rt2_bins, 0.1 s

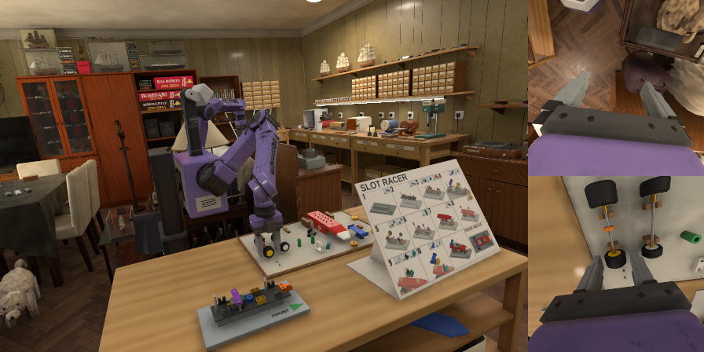R 145 -558 38, 0 0 -100, 100 -3 0, 48. L 417 404 288, 0 0 -100, 0 100 0, 94. Base. Camera -164 -1340 492, 36 90 -24, 91 -39 -9

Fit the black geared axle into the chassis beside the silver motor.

0 128 128 128 128 128 128 125 128 128 128 128 128 128 0 128 128 128
